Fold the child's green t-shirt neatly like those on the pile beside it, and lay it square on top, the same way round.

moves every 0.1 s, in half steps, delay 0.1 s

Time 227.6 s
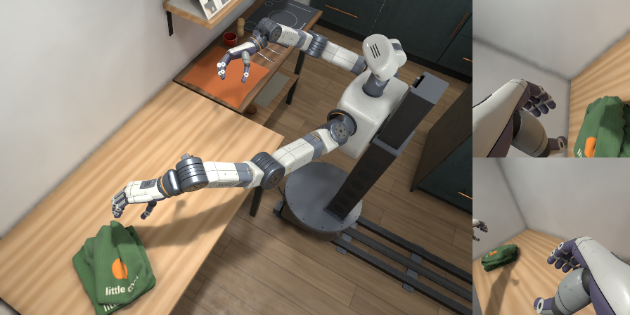C556 R513702477488557419401488506057t515510625i521582625m504583625r488583622l472585609e601721556 L444712350463585463593532482047t515484625i521423625m504423625r488421622l473419609e541724394

L461478533496524523500e502502500
L460474537494524525500e500502500
R500500502 L460468541495524529500e500506500
L462464541495524533500e500508498
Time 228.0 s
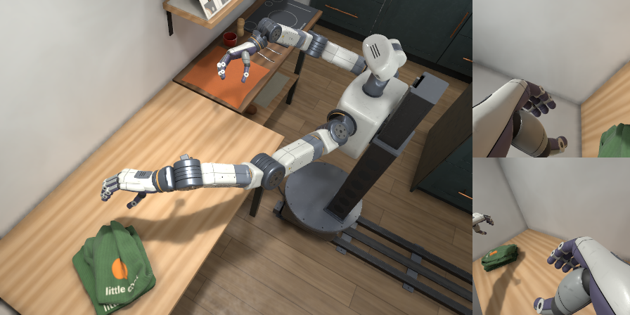C556 R513702477488557419401488506057t515510625i521582625m504583625r488583622l472585609e601721556 L434706358441574468580548463047t515484625i521423625m504423625r488421622l473419609e541725393

L462460539496522537500e500508498
L465456534496518539500e500508500
L470456529498514539500e500508500
L474452525503510540500e500508502
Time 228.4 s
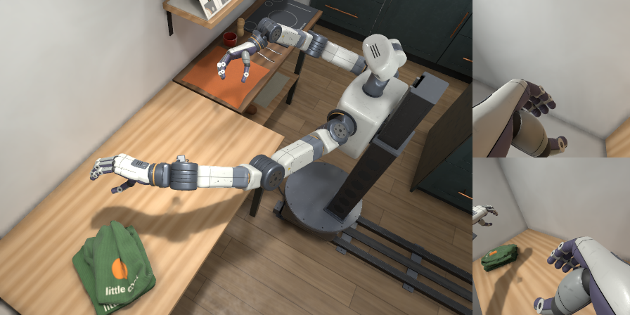C556 R513702477488557419401488506057t515510625i521582625m504583625r488583622l472585609e601721556 L426696366420555476559566452047t515484625i521423625m504423625r488421622l473419609e541726393

L478452516505506542500e500506498
L483454507507500541500e500512498
L488456498511494539500e499510496
L491456493514490536500e500508498
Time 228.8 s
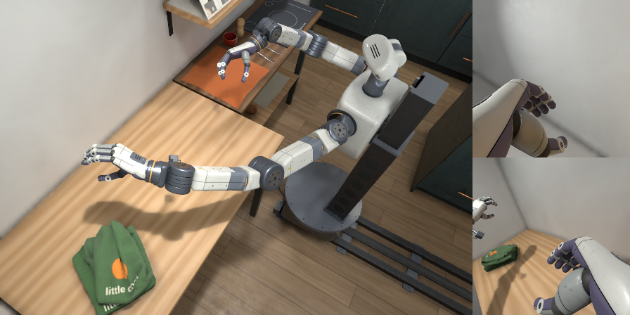C556 R513702477488557419401488506057t515510625i521582625m504583625r488583622l472585609e601721556 L421685368407531479537582456047t515484625i521423625m504423625r488421622l473419609e541728393

L494458487518486534500e498506500
R500500500 L495468481521482529500e498508502
L496480474522480525500e498508502
L496492474525478518500e498508500
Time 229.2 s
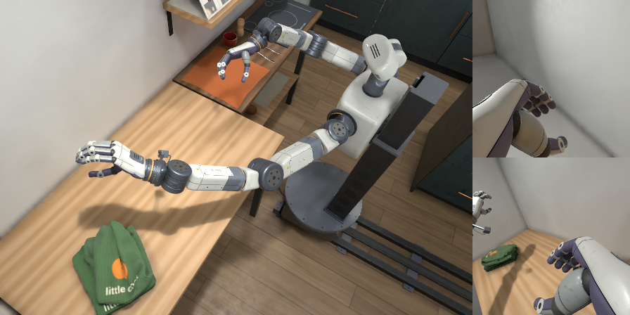C556 R513702477488557419401488506057t515510625i521582625m504583625r488583622l472585609e601721556 L420678365405516472525592470047t515484625i521423625m504423625r488421622l473419609e541729393

L498500474530476511500
L497512480533476505500
L495526483534478498500e498508502
L491546485533480490500
